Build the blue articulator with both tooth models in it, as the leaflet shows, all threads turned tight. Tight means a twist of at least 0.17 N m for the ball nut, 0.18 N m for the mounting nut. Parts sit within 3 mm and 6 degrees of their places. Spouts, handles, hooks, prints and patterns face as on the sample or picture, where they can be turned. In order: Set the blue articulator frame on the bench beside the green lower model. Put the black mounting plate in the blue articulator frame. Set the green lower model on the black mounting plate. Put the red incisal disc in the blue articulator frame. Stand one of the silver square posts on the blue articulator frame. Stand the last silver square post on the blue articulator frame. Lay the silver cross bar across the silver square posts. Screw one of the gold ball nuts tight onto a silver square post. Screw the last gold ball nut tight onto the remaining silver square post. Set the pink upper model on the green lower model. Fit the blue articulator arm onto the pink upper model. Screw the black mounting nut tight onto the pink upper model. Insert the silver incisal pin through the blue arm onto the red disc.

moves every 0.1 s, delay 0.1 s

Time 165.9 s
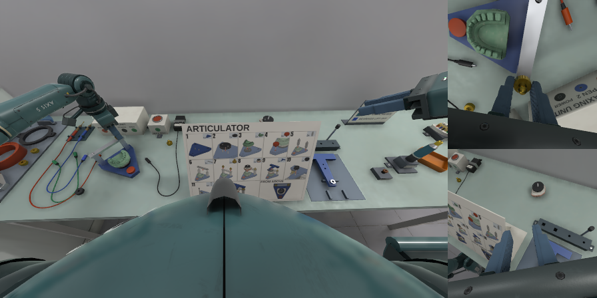C552 R586558328455571555577500564030e633537228 L391613355500600500425500566024e379551281 E500552

hold
L500500500500523500500
L500500500500547500500
L500500500500556500500
L500500500500556500500
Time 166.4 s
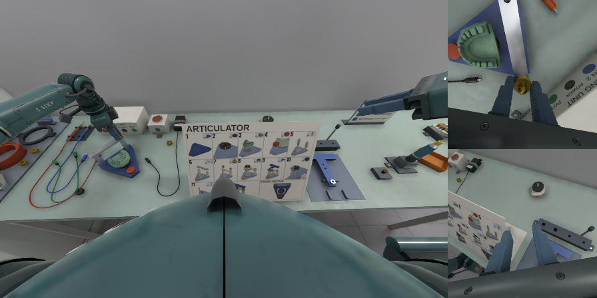C552 R586558328455571555577500564030e633537228 L391613355500600500460500591024e379551281 E500552

L500500500500556500500
L500500500500556500500e499495500
L500500500500556500500
L500500500499557500500
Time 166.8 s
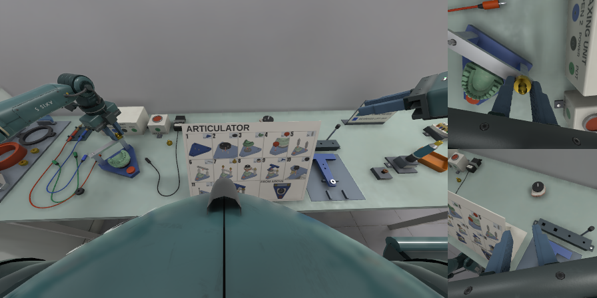C552 R586558328455571555577500564030e633537228 L391613355500600501541500591024e378550281 E500552

L500500500499556500500
L500500500500556500500
L500500500500557500500
L500500500500556500500
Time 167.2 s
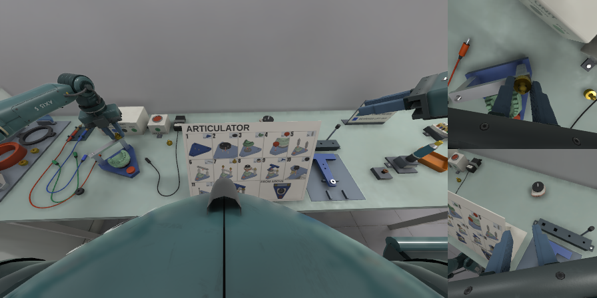C552 R586558328455571555577500564030e633537228 L391613355500600500598500521024e378549281 E500552

L500500500500556500500
L500500501500557500500
L500500501500557500500
L500500501500554500500
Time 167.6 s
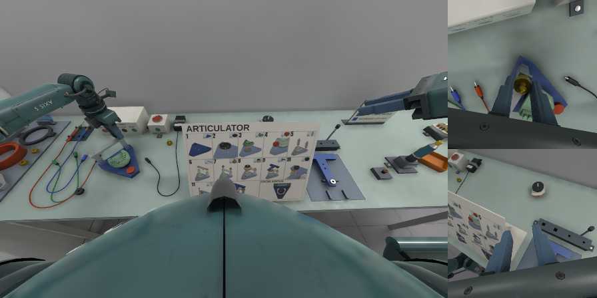C552 R586558328455571555577500564030e633537228 L391613355500600500587500450024e378549281 E500552

L500500500500541500500
L500500500500527500500
L500500500500520500500
L500500501500518500500
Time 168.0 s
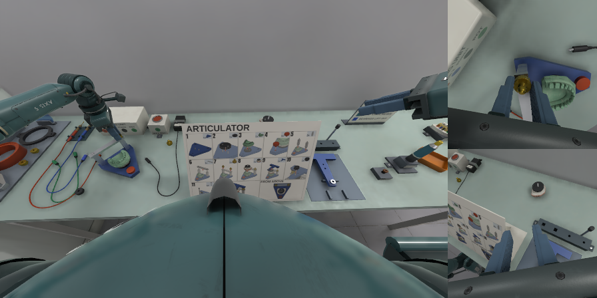C552 R586558328455571555577500564030e633537228 L391613355500600500544500410024e378549281 E500552

L500500501500518500500
L500500500500518500500
L500500500500518500500
L500500500500519500500
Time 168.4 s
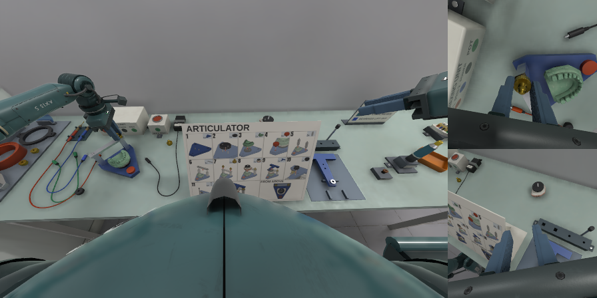C552 R586558328455571555577500564030e633537228 L391613355500600500518500402024e378549281 E500552

L500500500500518500500
L500500500500518500500
L500500500500518500500
L500500500500521500500e499496499
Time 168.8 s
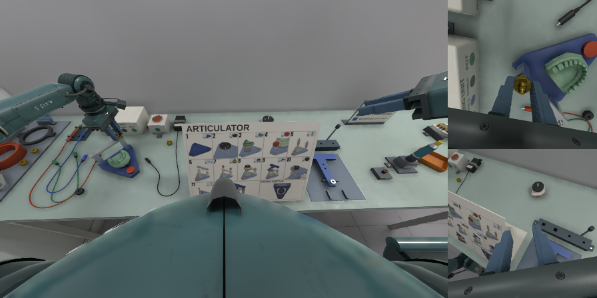C552 R586558328455571555577500564030e633537228 L391613355500600500491500400024e378549281 E500552

L500500500500534500500
L500500500500548500500
L500500500500555500500
L500500500499557500500
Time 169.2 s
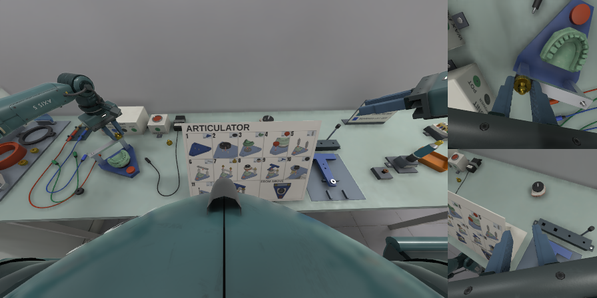C552 R586558328455571555577500564030e633537228 L391612355500600501433500426024e378547281 E500552

L500500500499556500500
L500500500500553500500
L500500500500533500500
L500500500500512500508
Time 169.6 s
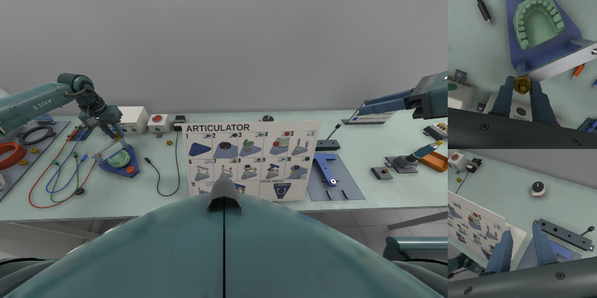C552 R586558328455571555577500564030e633537228 L391613355500600501401500486024e378547282 E500552

hold
hold
hold
L499501500500496500500
L500501500500477500500
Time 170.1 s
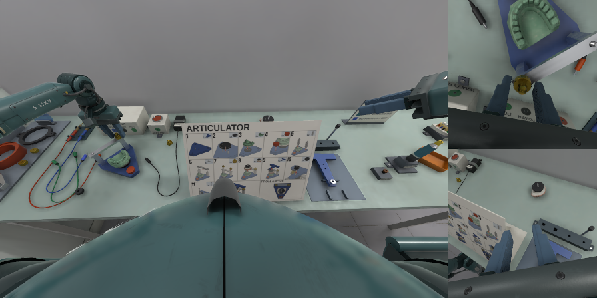C552 R586558328455571555577500564030e633537228 L391613355500600501401500487032e378548281 E500552

L500500500500456500500
L500500500500446500500
L500500500500444500500e500498500
L500500500500444500500
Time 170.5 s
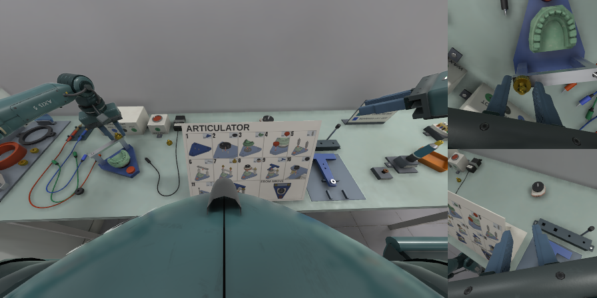C552 R586558328455571555577500564030e633537228 L391613355500600500428500430032e378548281 E500552

L500499500500444500500
L500500500500443500500
L500500500500443500500
L500500500500444501500
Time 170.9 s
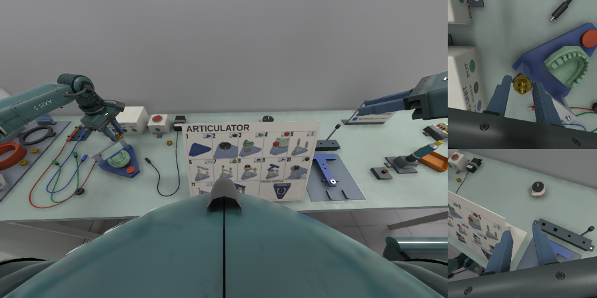C552 R586558328455571555577500564030e633537228 L391613355500600500504500400032e378548281 E500552

L500500500500446501500
L500500500500460500500
L500500500500474500500
L500500500500480500500
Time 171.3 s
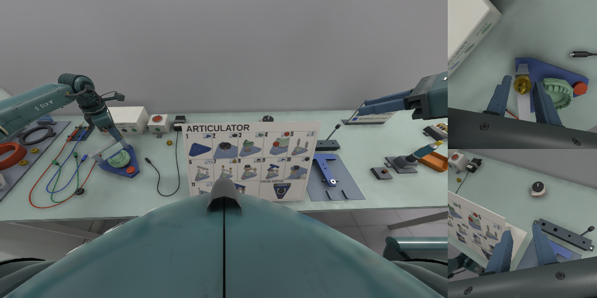C552 R586558328455571555577500564030e633537228 L390613355500600500566500425032e378549282 E500552

L501500500500481500500
L500500500501482500500
L500500500501482500500
L500500500500482500500
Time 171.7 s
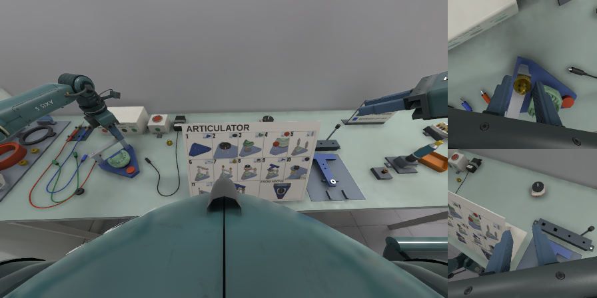C552 R586558328455571555577500564030e633537228 L391613355500600501584500446032e378549281 E500552

L500500500500482500500
L500500500500482500500
L500500500500482500500e500497501
L500500500500481500500
